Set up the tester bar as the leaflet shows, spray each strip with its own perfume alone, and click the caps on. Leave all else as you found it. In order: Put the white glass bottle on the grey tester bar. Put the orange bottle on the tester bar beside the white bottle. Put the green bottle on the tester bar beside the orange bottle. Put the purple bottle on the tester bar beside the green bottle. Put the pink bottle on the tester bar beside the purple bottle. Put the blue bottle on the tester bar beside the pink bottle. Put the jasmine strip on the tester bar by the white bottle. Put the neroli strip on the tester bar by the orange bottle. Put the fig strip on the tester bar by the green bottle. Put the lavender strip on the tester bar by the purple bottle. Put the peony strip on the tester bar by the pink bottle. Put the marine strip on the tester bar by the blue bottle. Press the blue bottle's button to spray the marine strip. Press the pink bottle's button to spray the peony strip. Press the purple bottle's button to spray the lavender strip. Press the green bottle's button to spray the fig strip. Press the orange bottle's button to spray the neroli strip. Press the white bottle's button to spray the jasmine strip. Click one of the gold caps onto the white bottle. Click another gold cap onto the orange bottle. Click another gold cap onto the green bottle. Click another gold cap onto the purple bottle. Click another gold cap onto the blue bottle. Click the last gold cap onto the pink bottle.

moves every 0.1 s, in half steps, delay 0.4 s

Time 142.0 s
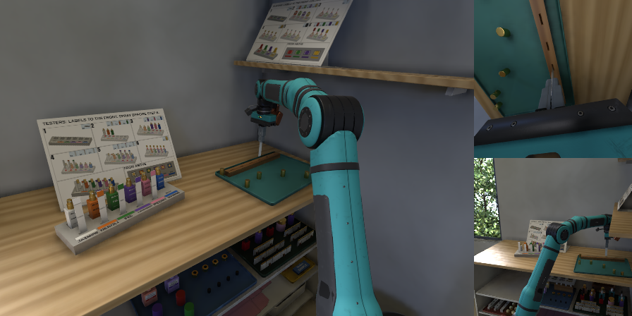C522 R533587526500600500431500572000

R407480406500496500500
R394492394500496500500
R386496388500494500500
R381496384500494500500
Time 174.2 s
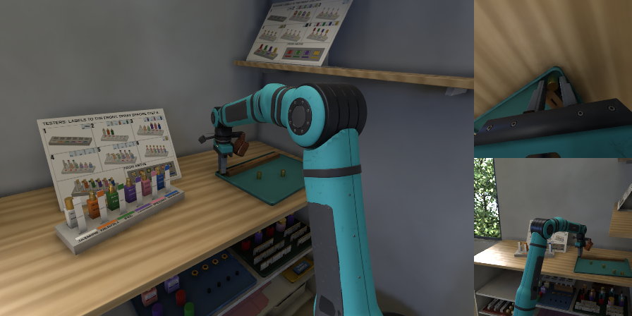C522 R490615492500600500462500593027

hold
R501494498
R501480498
R501460498
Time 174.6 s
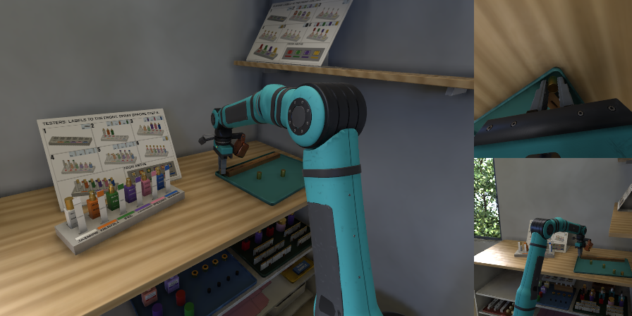C522 R490616492500600500462500593019

R499422497
R497388492
R482364480500496500500
R467358465500494500500
R442372441500490500500
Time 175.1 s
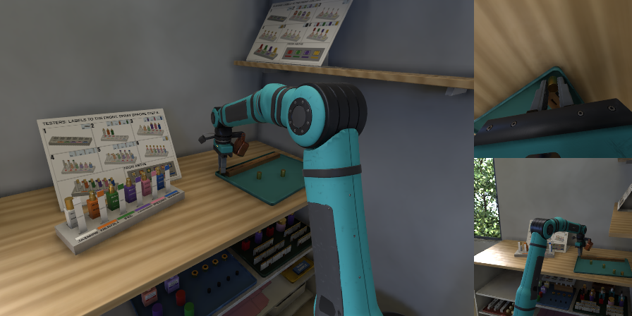C522 R490614492500600501462499593019

R425392422499486502500
R407422404497484501500
R397444395497482501500
R390466389500482500500
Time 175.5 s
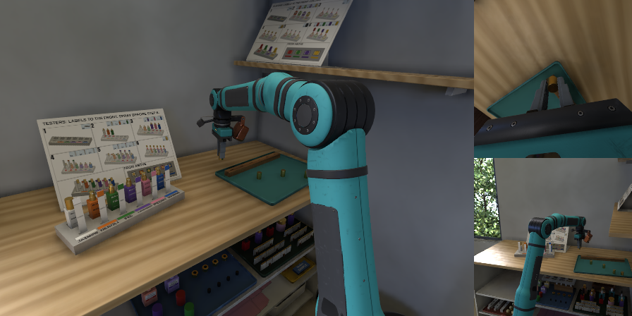C522 R488594490500600501461499592019

R388482387500480500500
R387494386499480502500
R387502386499480502500
R385508386499480502500
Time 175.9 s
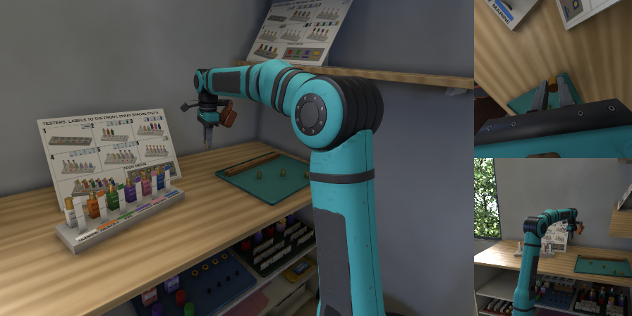C522 R474579476500600501453500589019

R386508386499480502500
R387508386499480502500
R388508386499480502500
R387508385499480502500
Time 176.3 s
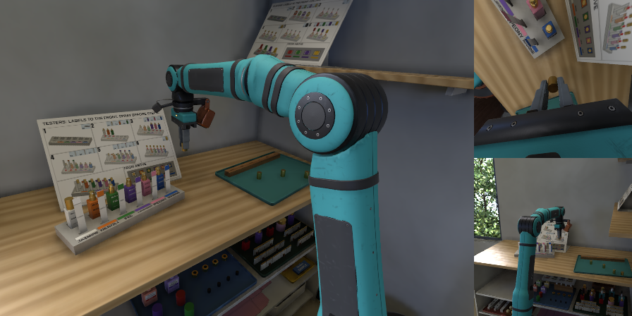C522 R455577457500600501444500583019

R388508385499482502500
R386508385499482501500
R388510386499482501500
R390510389499480501500
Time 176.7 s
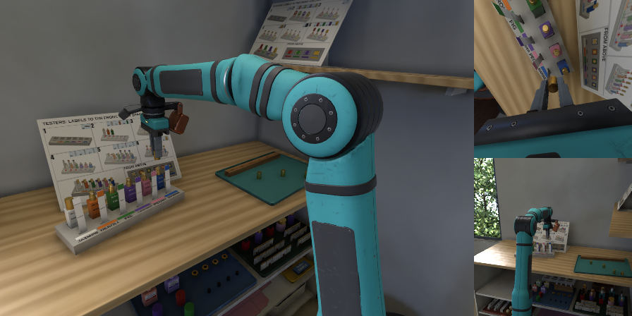C522 R436579439500600501435500576019

R399512398499482501500
R424518423499486501500
R450524450
R477520478498496501500
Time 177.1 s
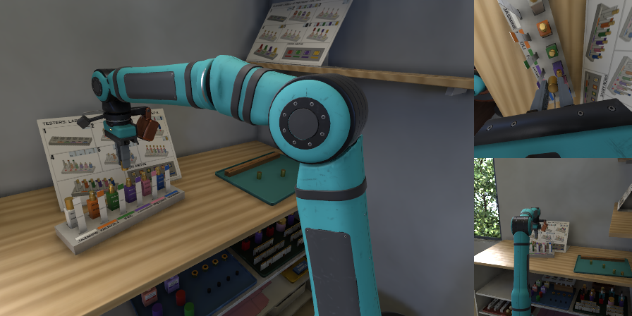C522 R417581420500600501427500568019

R491510489
hold
hold
hold
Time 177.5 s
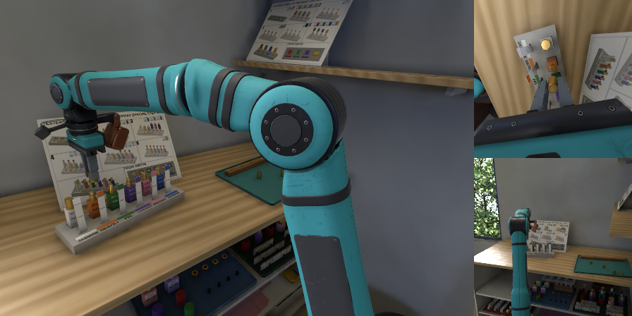C522 R403584406500600500421500562019

hold
hold
hold
R506496501
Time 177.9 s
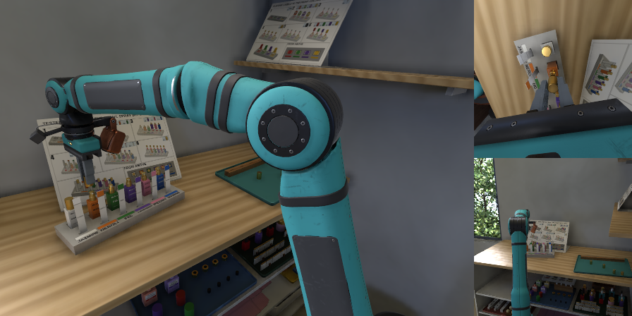C522 R401585405500600500421500561019

hold
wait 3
R500508497
R502520496501500502500
R502532496
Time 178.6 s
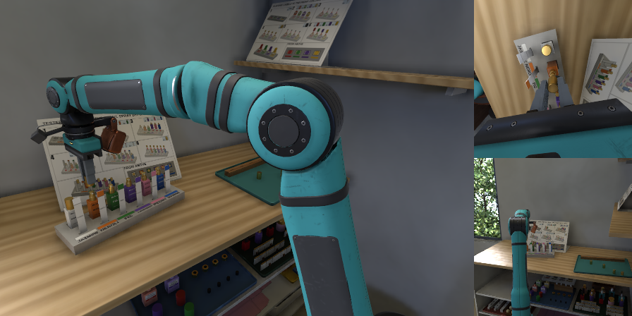C522 R402585405500600500421500561019

R502536496
R502532499
R502530499
R503528500
R502528499
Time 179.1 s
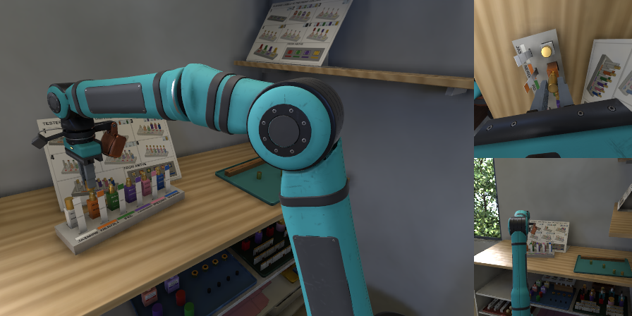C522 R402589405499600500421499561019

R502532499
R502534499
R502524499
R502520499
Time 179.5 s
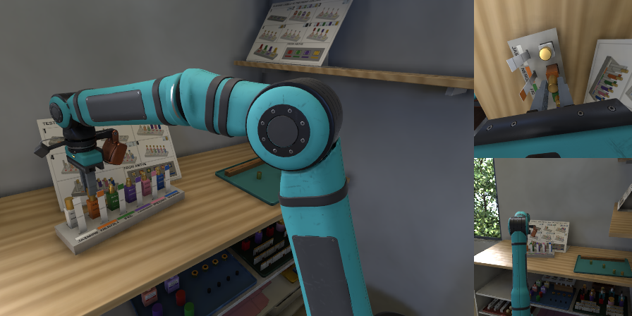C522 R402595405499600500421499561019

hold
hold
hold
R502502499
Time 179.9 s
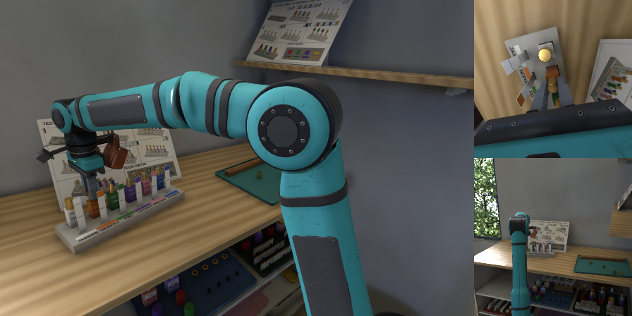C522 R402597404499600500421499561019

R502490499
R502486499
hold
hold
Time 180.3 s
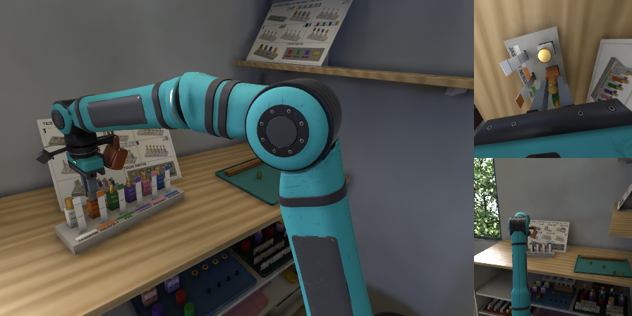C522 R402598404499600500421499561019

hold
hold
R502500499
R502504499
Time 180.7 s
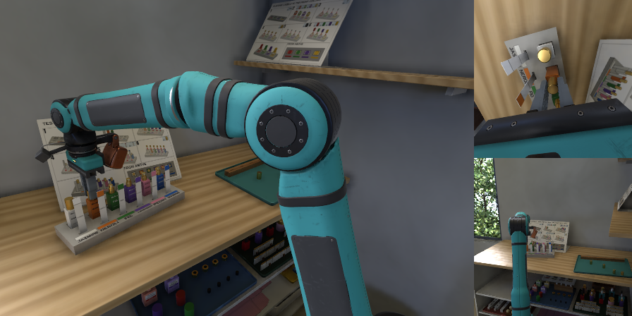C522 R402597404499600500421499561019

R502506499
R502502499500500500513
hold
hold
hold
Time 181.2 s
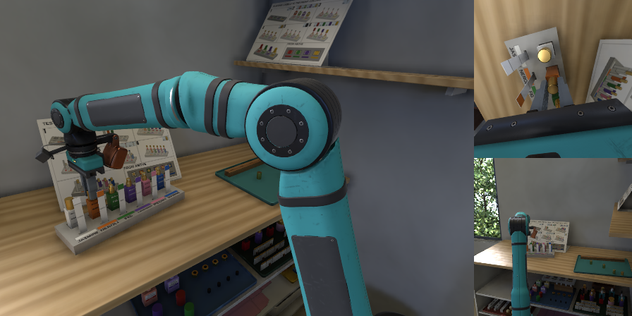C522 R401597404499600500421499561019

R504496499
R504482499
R506460501
R508424504
R519394511502500499504
R546384527
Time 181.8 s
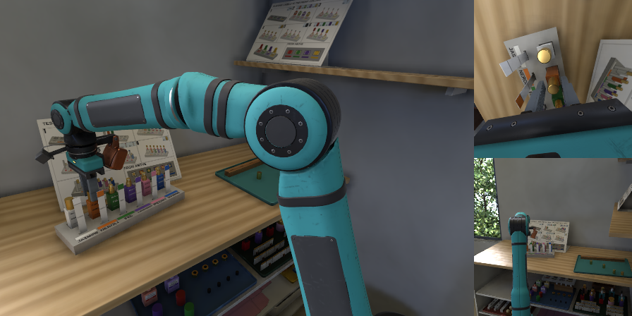C522 R402598404499600500421499561032

R578394546500502500500
R607428564500504500500
R624460578
R631492583500504500500
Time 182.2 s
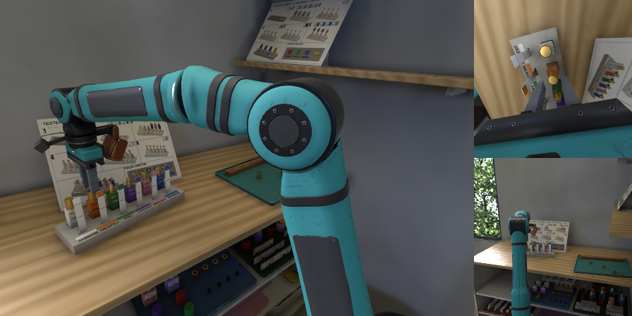C522 R402589405499600500421499561035

R633512583500504500500
R633524583500504500500
R634530582502504499500
R636532583502504499500
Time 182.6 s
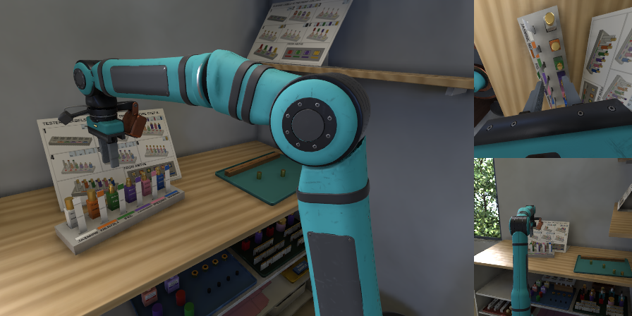C522 R417575414499600500422499562036

R634534583502504499500
R635534582502504499500
R634534583502504499500
R634534585502504499500
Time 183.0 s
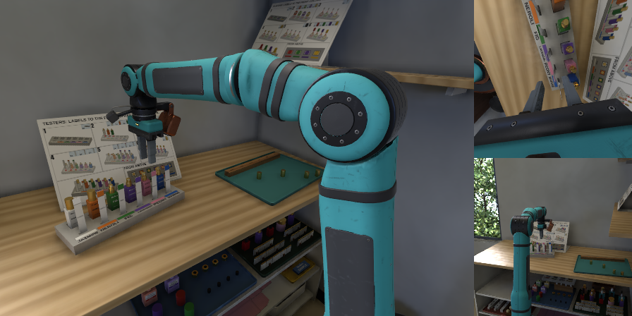C522 R439578428499600500423499564036

R635534584502504499500
R634534585501504499500
R634534584501504499500
R635534583501504499500
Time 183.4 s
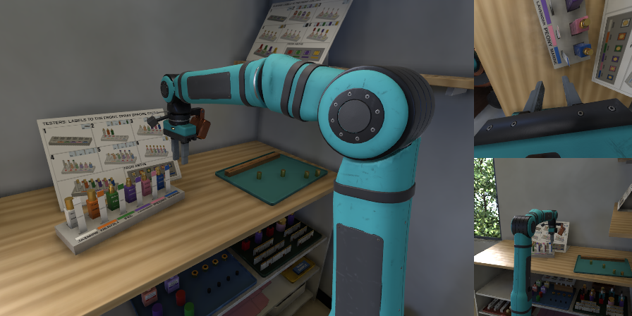C522 R460584442499600500425499566036

R634534584501504499500
R634534583501504499500
R633534584501506499500
R632536584
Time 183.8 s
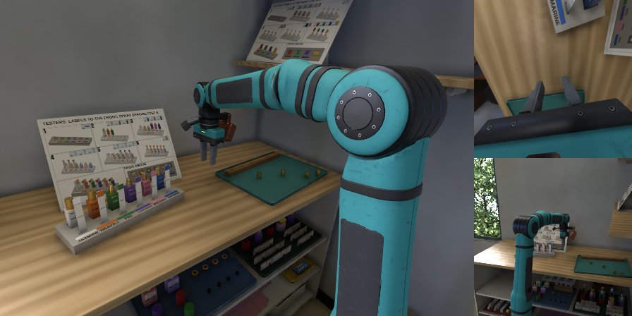C522 R485590458499600500427499568036

R631536585501504499500
R625542579500504497500
R614546570
R581550550
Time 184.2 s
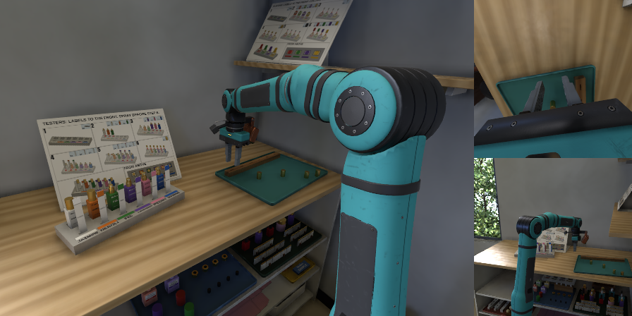C522 R504595470499600500428499569036

R545546528501502499500
R516534510
hold
hold
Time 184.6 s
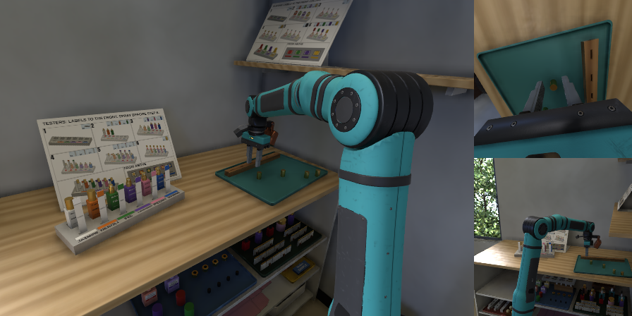C522 R525602483499600500430500571036

hold
hold
hold
hold
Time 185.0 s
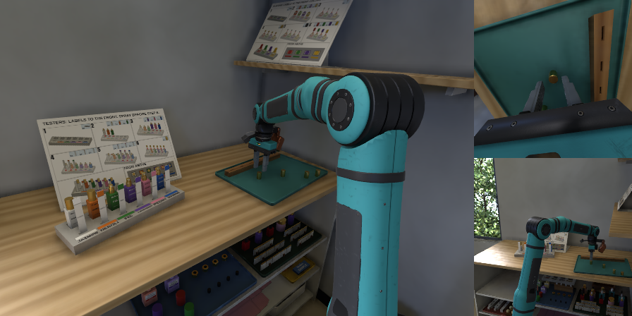C522 R530608487500600500430500572036

R497498497
hold
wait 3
R500512497
R501526499
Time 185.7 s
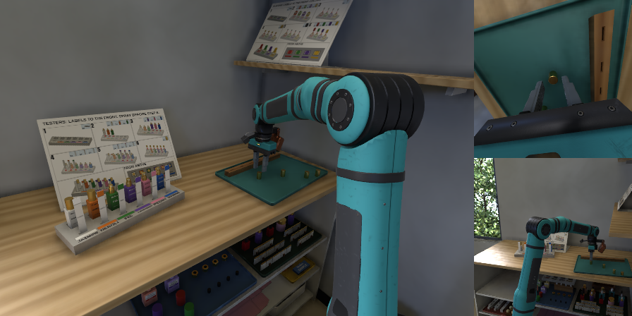C522 R530609487500600500430500572036

R501540499
R500540500500500500491
R500528500
hold
hold
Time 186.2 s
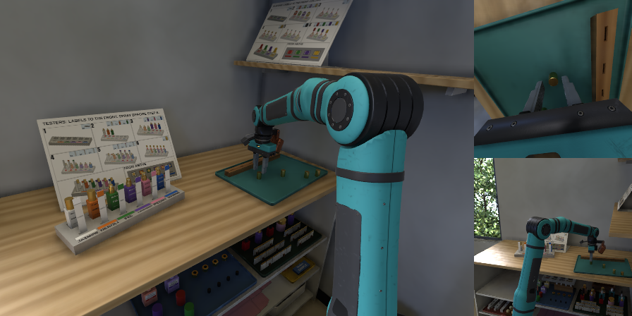C522 R530611487500600500430500572036

R500498497500500500473
hold
hold
hold
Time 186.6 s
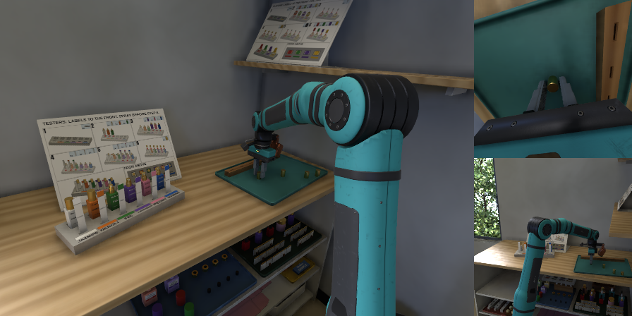C522 R530616487500600500430500572027

R500494497
R500482497
R499460499
R493424496
R483394489
R450390468500498500500
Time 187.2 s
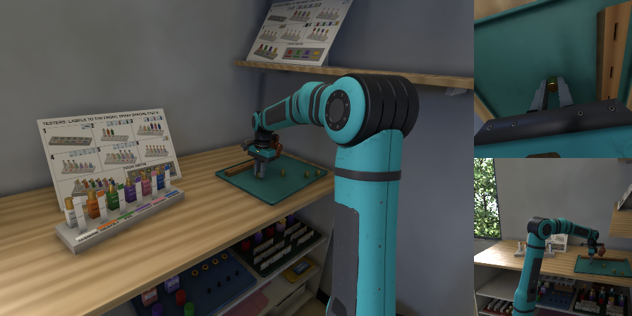C522 R530616487500600500430500572019

R416404446500496500500
R384432429500494500500
R369450422
R366460419500496500500
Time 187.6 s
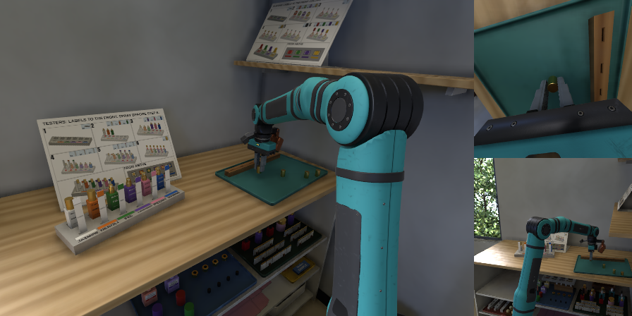C522 R529604486500600500430500572019

R364466418499496501500
R364466417499494501500
R364466417
R364466417500496503500
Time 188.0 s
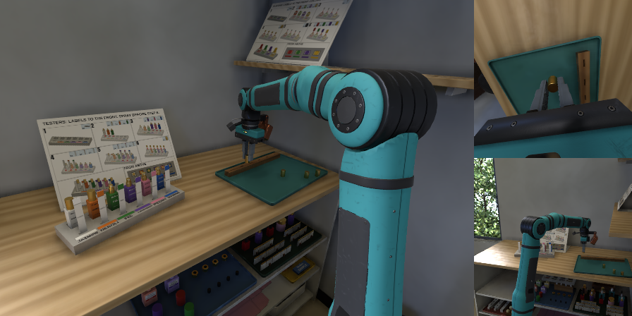C522 R513593477501600500429500570019

R364466416500496503500
R365466418500494503500
R365466417499494501500
R364466417
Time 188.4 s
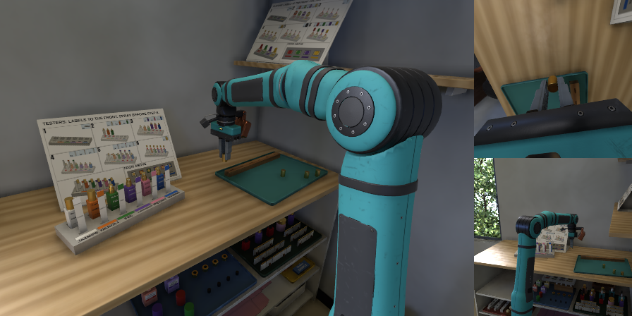C522 R491588464501600500427500568019

R364466417498496501500
R363466418498496501500
R366466418498494501500
R365466418
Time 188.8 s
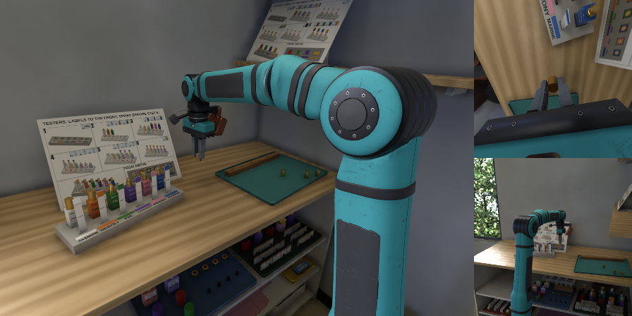C522 R468582450500600501425500566019

R367470419498494501500
R365478417
R368492420498494501500
R380526427
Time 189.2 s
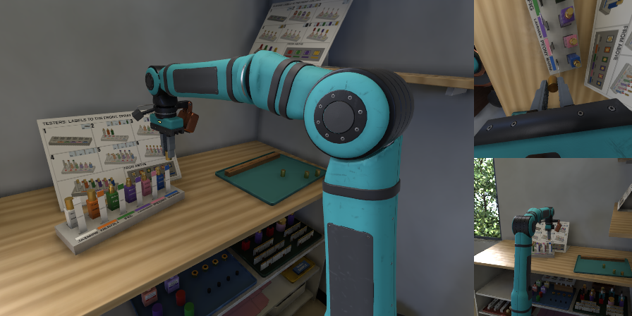C522 R443576435501600500423500564019

R402558440500496503500
R437572461
R469562479
R491538494
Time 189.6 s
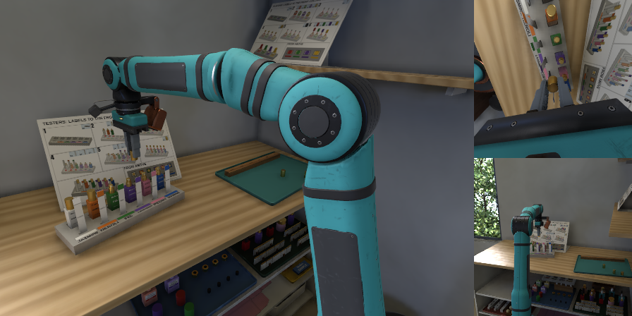C522 R421573422501600500421500562019

hold
R502504499500500500500
hold
hold
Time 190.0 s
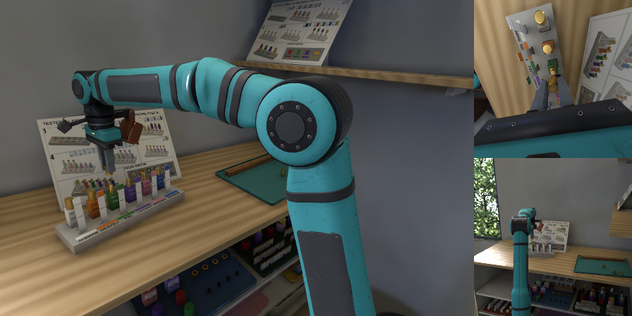C522 R410584416500600500420500561019

hold
hold
R504496499
R506496501
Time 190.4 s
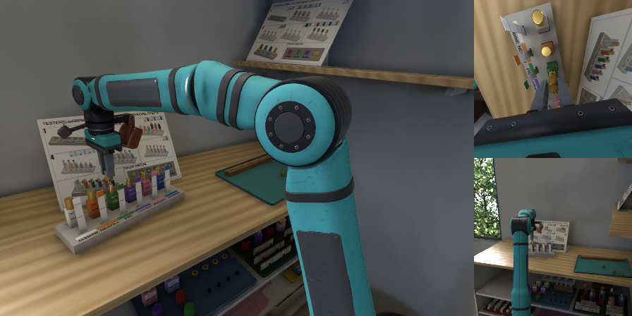C522 R410585416500600500420500561019

hold
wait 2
R503508498
R502520496498500501500
R502532496
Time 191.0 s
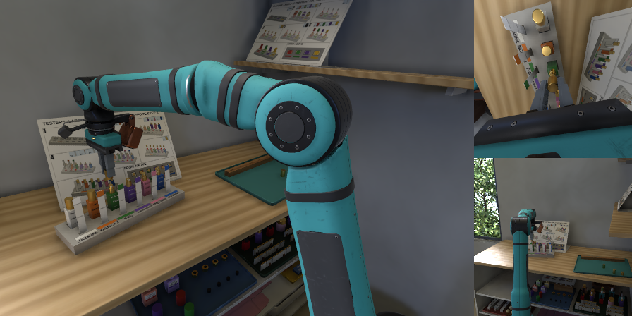C522 R410585416500600500420500561019

R502536499
R502534499
R502530499
R502528499
